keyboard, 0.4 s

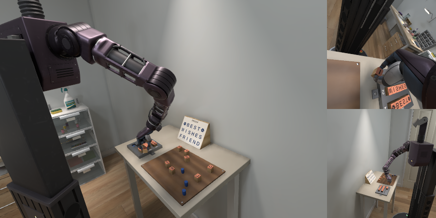R -145 429 728, 0 100 0, -100 0 0, 9, tips 13 24 104, 13 54 105, 5 38 53, -8 34 48, -18 34 43. Base. Camera 491, -4 30 95, 99 11 0

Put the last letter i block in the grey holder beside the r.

> a41 f8 w66 q28 x9 little 0 1 0
